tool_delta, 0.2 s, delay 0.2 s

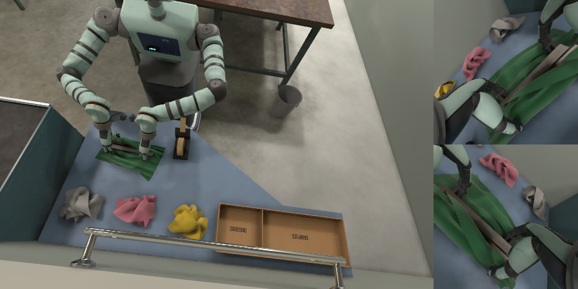R -369 854 395, 10 97 22, -19 23 -95, 57, tips 13 6 105, 18 77 105, 4 74 105. L -223 853 368, -1 97 23, 18 -22 96, 53, tips 13 -6 105, 18 -72 105, 3 -72 105. Base. Camera 875, 10 90 43, 99 -11 0

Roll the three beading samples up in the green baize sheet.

R500500501501500500491t500507500i500493500m500498500 L500500500500500500477t501485498i500510499m500507499
